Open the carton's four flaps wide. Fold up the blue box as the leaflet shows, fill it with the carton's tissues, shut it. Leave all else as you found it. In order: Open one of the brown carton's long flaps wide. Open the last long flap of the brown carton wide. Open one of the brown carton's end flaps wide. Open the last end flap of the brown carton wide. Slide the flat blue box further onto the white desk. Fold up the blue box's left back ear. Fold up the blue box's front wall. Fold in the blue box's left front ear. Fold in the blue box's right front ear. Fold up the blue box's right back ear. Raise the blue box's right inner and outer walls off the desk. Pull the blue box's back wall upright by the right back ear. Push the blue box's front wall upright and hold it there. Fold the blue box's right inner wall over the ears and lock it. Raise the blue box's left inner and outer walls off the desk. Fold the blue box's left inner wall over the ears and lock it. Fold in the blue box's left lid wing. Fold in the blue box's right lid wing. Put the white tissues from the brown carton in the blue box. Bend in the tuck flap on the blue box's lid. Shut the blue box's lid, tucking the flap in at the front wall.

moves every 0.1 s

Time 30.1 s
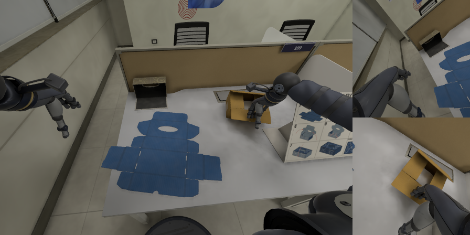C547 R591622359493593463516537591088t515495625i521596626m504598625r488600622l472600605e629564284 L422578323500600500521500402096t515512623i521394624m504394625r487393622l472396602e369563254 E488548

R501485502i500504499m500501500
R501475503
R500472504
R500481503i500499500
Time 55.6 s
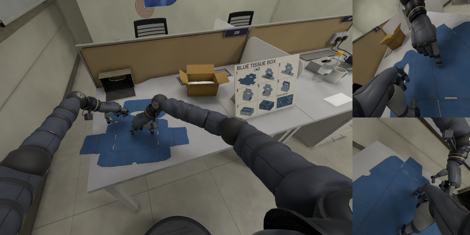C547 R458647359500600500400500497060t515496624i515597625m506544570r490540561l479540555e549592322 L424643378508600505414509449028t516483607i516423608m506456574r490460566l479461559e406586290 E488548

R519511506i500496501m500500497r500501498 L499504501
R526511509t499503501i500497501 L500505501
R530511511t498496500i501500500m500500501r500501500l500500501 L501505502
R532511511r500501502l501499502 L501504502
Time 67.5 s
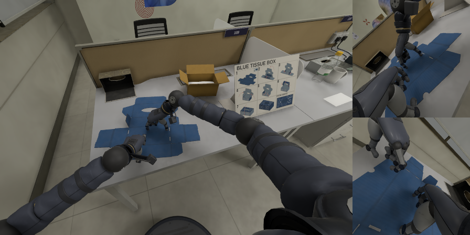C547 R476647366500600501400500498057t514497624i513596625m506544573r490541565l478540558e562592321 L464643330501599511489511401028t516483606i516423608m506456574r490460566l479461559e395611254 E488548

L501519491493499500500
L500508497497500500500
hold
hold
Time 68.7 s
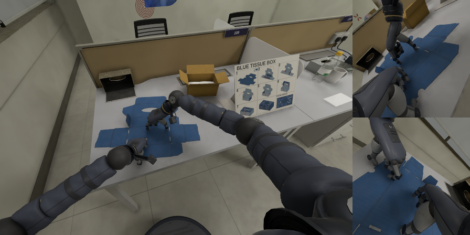C547 R476647366500600501400500498058t513497624i512596625m506544573r490541565l478540558e562592322 L463651333501600506486506401031t517485607i516423608m506456574r490460566l479461559e396611255 E488548

L498504510t500499500
L498503509
L499500507t498496499
L499496507t498495499
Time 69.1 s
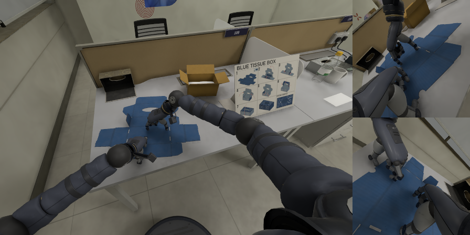C547 R476647366500600501400500498058t513497624i512596625m506544573r490541565l478540558e562592322 L463650334500600506487506401032t517487608i516423608m506456574r490460566l479461559e396611256 E488548

L499492506t498494498
R503513498 L500487507503500499500t498494497
L500483509506500499500t498494497
L499482510507500499500t499497498
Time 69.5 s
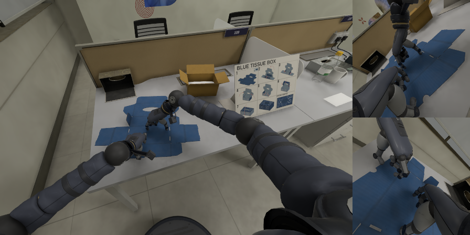C547 R476647366500600501400500498059t513497624i512597624m506544573r490541565l478540558e562592321 L463644336502599511487511402026t515481606i516423608m506456574r490460566l479461559e396610256 E488548

L499484508506502499500t501501501
L499486505505503499500t501503501
L500492496501501500500
L501500486497499500500
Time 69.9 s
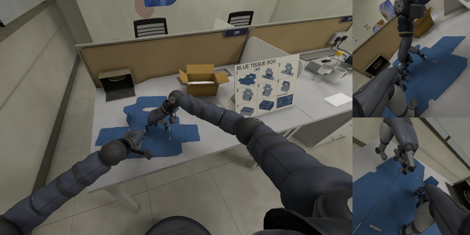C547 R476647366500600501400500498059t513497624i512597624m506544573r490541565l478540558e562592321 L463639335502599516485516402029t516483607i516423608m506456574r490460566l479461559e394609256 E488548

L502515482494498501500
L502525484492498501500
L501520491493499501500
hold
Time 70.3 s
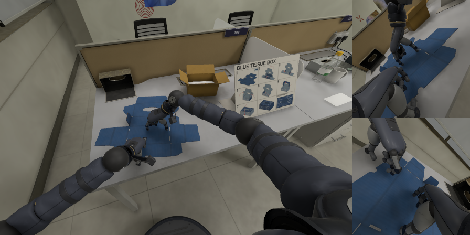C547 R476647366500600501400500498059t513497624i512597624m506544573r490541565l478540558e562592321 L463646329501600507487507401029t516484607i516423608m506456574r490460566l479461559e395611253 E488548

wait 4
L500500500
hold
hold
hold
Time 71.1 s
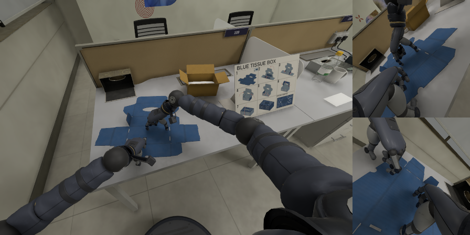C547 R476647366500600501400500498059t513497624i512597624m506544573r490541565l478540558e562592321 L463646329501600507487507401029t516484607i516423608m506456574r490460566l479461559e395611253 E488548

L498508504500502500500
L497515506499503500500
L498515506e498498501
L500510505
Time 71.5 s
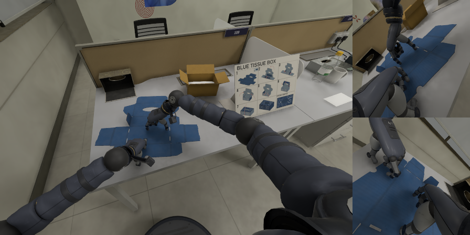C547 R476647366500600501400500498059t513497624i512597624m506544573r490541565l478540558e562592321 L463650331501600506484506401029t516484607i516423608m506456574r490460566l479461559e395611253 E488548

L499505507
L499503509
R503513498 L499503511
L499503511
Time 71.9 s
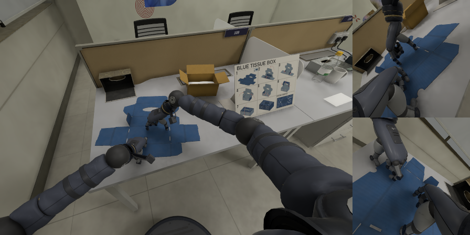C547 R476647366500600501400500498059t513497624i512597624m506544573r490541565l478540558e562592322 L462651333501600506484506401030t516485607i516423608m506456574r490460566l479461559e395611256 E488548

L499503510
L499503509t500497499
L499500508t499496499
L499496507t499495499
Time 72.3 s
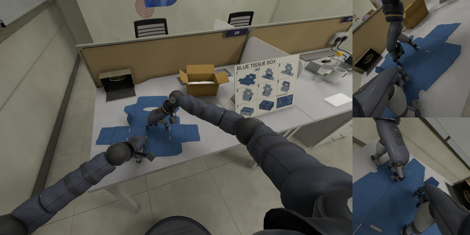C547 R476647366500600501400500498059t512496624i512597624m506544573r490541565l478540558e562592322 L462651335501600505484505401032t517487608i516423608m506456574r490460566l479461559e396610257 E488548

L499491506502500500500t499494498
L500487507503500499500t499493497
L500484509505500499500
L500482511507500499500t499494497
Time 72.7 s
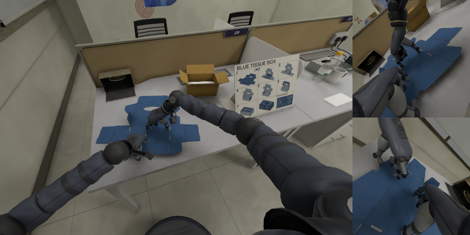C547 R476647366500600502400500498060t511496624i511598624m506544573r490541565l478540558e562592322 L462646336502600509484509402030t516485608i516423608m506456574r490460566l479461559e395610257 E488548

L500482512507501499500t500494497
L500484509506502499500t500494497
L501491499502501499500t500495497
L501500488498499500500t500498498
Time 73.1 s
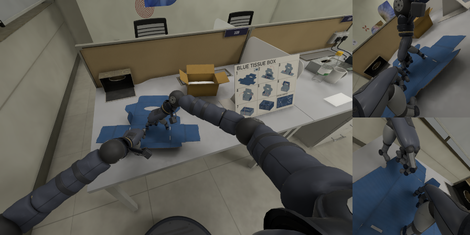C547 R476647366500600501400500498061t511495623i512598624m506544573r490541565l478540558e562592321 L462640337503599516482516403025t516480606i516423608m506456574r490460566l479461559e394609256 E488548

L501513483494498501500
L500524483491499502500t500504501
L500519490t500505502
hold
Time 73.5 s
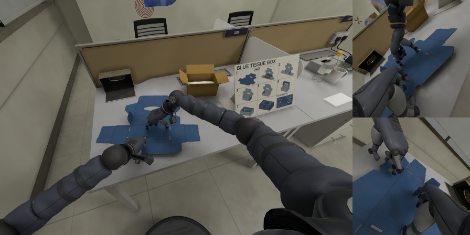C547 R476647366500600501400500498061t511495623i512598624m506544573r490541565l478540558e562592321 L463646330501600507483508402027t516482606i516423608m506456574r490460566l479461559e394610253 E488548

L499501501499499500500
hold
hold
L499506508500502500500
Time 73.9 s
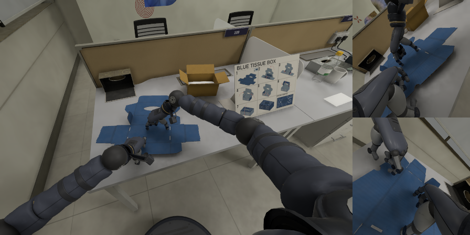C547 R476647366500600501400500498061t511495623i512598624m506544573r490541565l478540558e562592321 L462646330501600507484507401029t516484607i516423608m506456574r490460566l479461559e394610254 E488548

L498511515499503500500e499496507
L498509516
L499503514500501500500
L500495511502501499500
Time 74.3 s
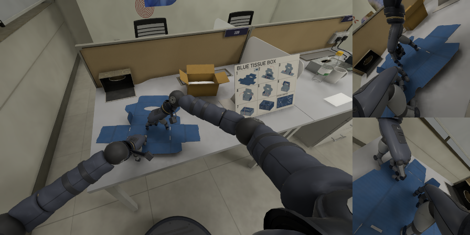C547 R476647366500600501400500498061t511495623i512598624m506544573r490541565l478540558e562592321 L462649336501600506481506402029t516484607i516423608m506456574r490460566l479461559e395609257 E488548

L500487511503501499500
L500476515507502499500
L499469521509505498500
L494473527506507498500
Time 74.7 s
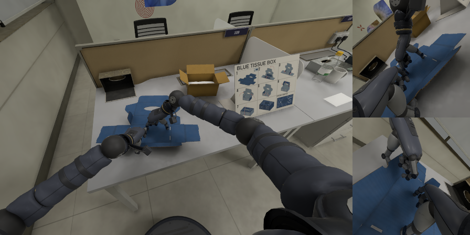C547 R476647366500600501400500498061t511495623i512598624m506544573r490541565l478540558e562592321 L462640342503599515478515404030t516484607i516423608m506456574r490460566l479461559e394607259 E488548

L490481533502509499500
L488492536500509500500t500499499
L488502536500509500500
L488510532500507500500t499498499
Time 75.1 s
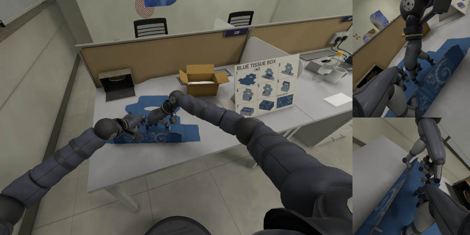C547 R476647366500600501400500498061t511495623i512598624m506544573r490541565l478540558e562592321 L458636356506599516465517408029t517484607i516423608m506456574r490460566l479461559e393601267 E488548

L488514528500504500500
L490517521500502500500
L493517515
L495516510e503500503
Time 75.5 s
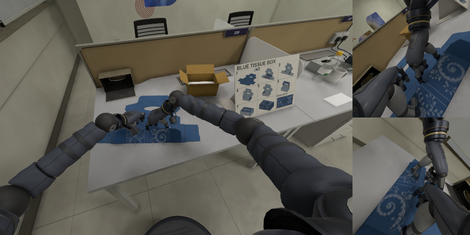C547 R476647366500600502400500498061t511495623i512598624m506544573r490541565l478540558e562592321 L454641365507598516461517409028t518483606i516423608m506456574r490460566l479461559e395600271 E488548

L496516508t497500500
L497517507
L497518506t495501500
hold
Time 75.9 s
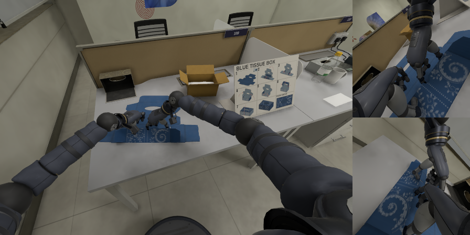C547 R476647367500600502400500498061t510495623i512599624m506544573r490541565l478540558e562593322 L454642368507598516462518409028t519483606i516423608m506456574r490460566l479461559e395599273 E488548

L497516503t494501500
L498508499
L500498493
L504489485500499499500t496502501
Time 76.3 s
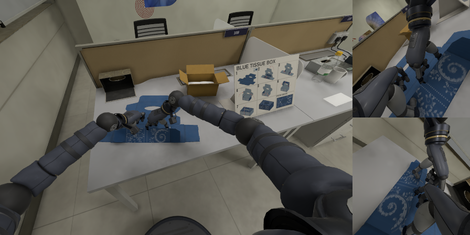C547 R476647366500600501400500497062t511495623i513599624m506544573r490541565l478540558e562592321 L454641365506599516462517409028t514483606i516423608m506456574r490460566l479461559e395599271 E488548

L508484477
L510487474500497500500
L509493477500495500500t501500500
L506498487500496500500
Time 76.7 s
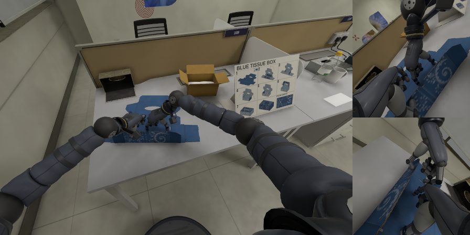C547 R476647366500600501400500497062t512495623i513599624m506544573r490541565l478540558e562592321 L458635355506598517466518408030t512485607i516423608m506456574r490460566l479461559e392601266 E488548

Lt502499500
L500500501t503499500
Lt503499499
L499499501t501504503i499495505
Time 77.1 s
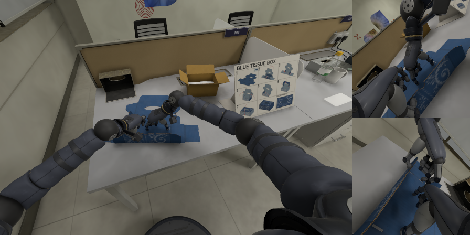C547 R476647366500600501400500497062t512495623i513599624m506544573r490541565l478540558e562592321 L459635354506598517467518407029t516484607i516423608m506456574r490460566l479461559e392601265 E488548

L498490500499503500500t500511513i499488516
L496482499499506499500t499518517i499480516
L493485497499512499500t497517512i501487510
L491493494499516499500t502510504i501495502
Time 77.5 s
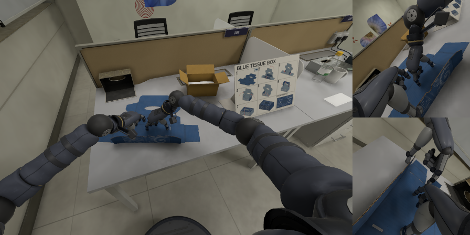C547 R476647366500600501400500497062t512495623i513599624m506544573r490541565l478540558e562592321 L457629353508599515459517411058t515502624i515402625m506456574r490460566l479461559e388597266 E488548

L490498494498518499500t500503500i500499500
L490498494498519499500t500501500
L490498494499519499500
L489498494499518499500
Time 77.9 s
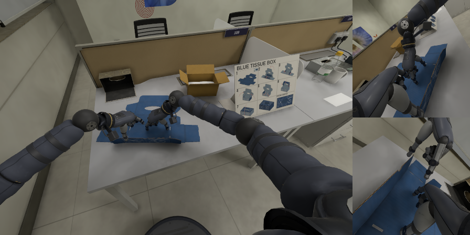C547 R476647366500600501400500497062t512495623i513599624m506544573r490541565l478540558e562592321 L453628349512599511436516425062t515506625i515401625m506456574r490460566l479461559e383590264 E488548

L489498494498518499500
L490498494498518499500
L491498494498518499500e497493503
L490498494499519500500
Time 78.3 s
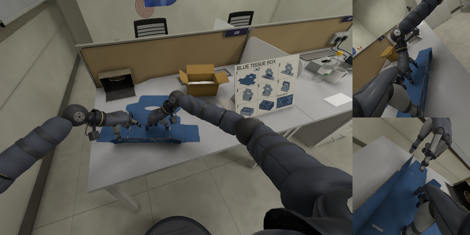C547 R476647366500600501400500497062t512495623i513599624m506544573r490541565l478540558e562592321 L449626346515599505419516444062t515506625i515401625m506456574r490460566l479461559e381587264 E488548

L490498494499519500500
L490498494498518499500
L490500494499518497500
L489502495501517494500
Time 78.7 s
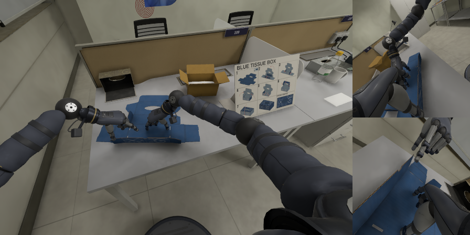C547 R476647366500600501400500497062t512495623i513599624m506544573r490541565l478540558e562592321 L445625342518598500407517468062t515506625i515401625m506456574r490460566l479461559e381586266 E488548

L489506495502515491500
L488509496503512488500
L488512498503511486500
L489513500503509486500
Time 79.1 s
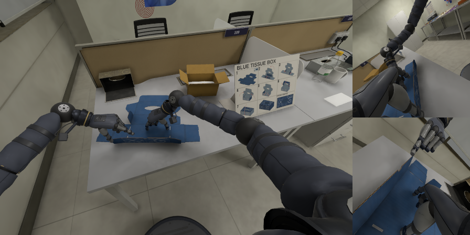C547 R476647366500600501400500497062t512495623i513599624m506544573r490541565l478540558e562592321 L441628340534594499407534488062t515506625i515401625m506456574r490460566l479461559e384590265 E488548

L492517504503506488500
L495520507502503491500
L498515506500501495500
hold
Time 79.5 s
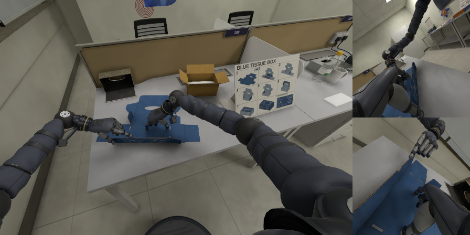C547 R476647366500600501400500497062t512494623i513599624m506544573r490541565l478540558e562592321 L439634341547588500412547494062t515506625i515401625m506456574r490460566l479461559e388595267 E488548

hold
Lt500500499
L499501502
R503514498 L499501506500501500500
